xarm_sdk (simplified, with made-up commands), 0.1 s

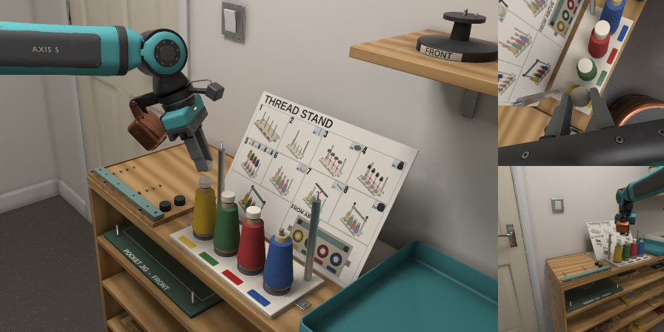R 491 -328 208, 13 -35 -93, -94 -35 0, 27. Camera -222 -841 648, 77 44 -46, 52 -86 4
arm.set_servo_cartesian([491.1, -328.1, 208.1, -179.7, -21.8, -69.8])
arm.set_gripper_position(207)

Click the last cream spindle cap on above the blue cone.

arm.set_servo_cartesian([473.2, -400.7, 198.8, -180.0, -22.1, -69.9])
arm.set_gripper_position(130)
